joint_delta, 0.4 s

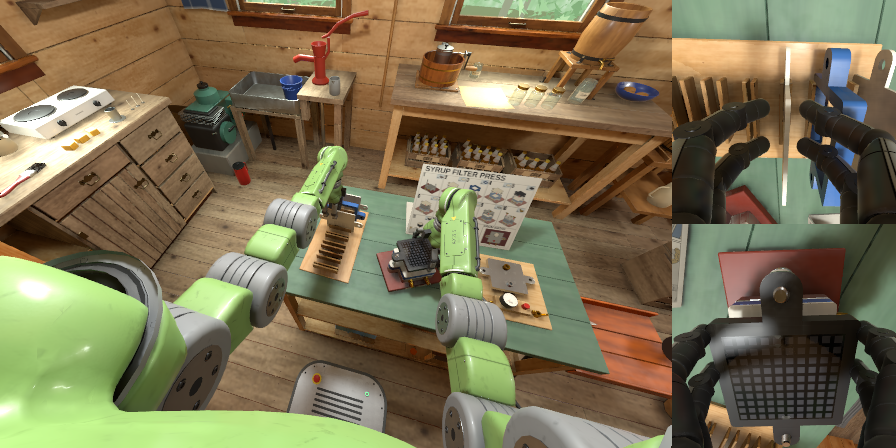R joints 0 7 58 33 139 121 -65, 578 -195 129, 0 1 -100, -91 -41 0, 114, tips 19 -65 148, 18 64 148, -18 65 148, -18 -65 148. L joints -3 48 18 21 33 -105 -148, 678 172 126, 0 0 -100, 100 -5 0, 23, tips 19 20 146, 18 -20 146, -18 -20 147, -18 20 146. Torso joints 798. Base. Camera 108 17 836, 58 14 -80, 24 -97 0

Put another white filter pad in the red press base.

R500502481503512481510485t500523503i500463502m500463502r500536502 L500499501500501499500492t500496500i500504500m500505500r500495500 B500500500
